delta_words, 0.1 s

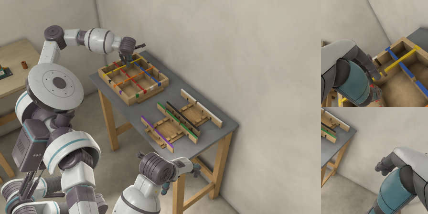R 49 1068 637, 0 100 0, 81 0 59, 119, tips 21 -14 152, 30 130 154, 6 130 155. L -246 1249 1620, 1 100 4, 51 3 -86, 16, tips 21 -40 153, 33 -76 154, 9 -75 154. Base. Camera 1366, -2 72 70, 100 2 0

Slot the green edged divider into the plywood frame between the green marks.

R right 0t500500500i500500500 L right 37 up 3 near 51 cw 10 open 1t499500500i501499500m500499500 B500500500
